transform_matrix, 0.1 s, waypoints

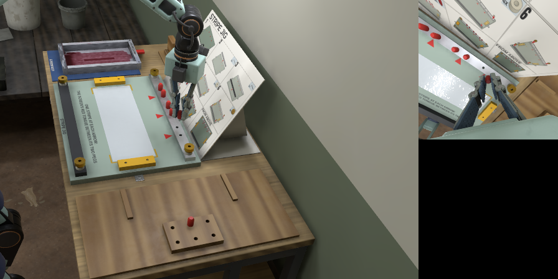R 618 52 107, 0 -1 -100, 78 -62 0, 14. Base. Camera 241 -1023 943, 32 71 -63, 94 -32 12
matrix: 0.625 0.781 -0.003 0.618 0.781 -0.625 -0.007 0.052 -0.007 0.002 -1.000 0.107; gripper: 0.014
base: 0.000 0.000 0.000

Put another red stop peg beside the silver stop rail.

matrix: 0.629 0.778 -0.004 0.616 0.778 -0.629 -0.005 0.065 -0.006 0.000 -1.000 0.101; gripper: 0.000
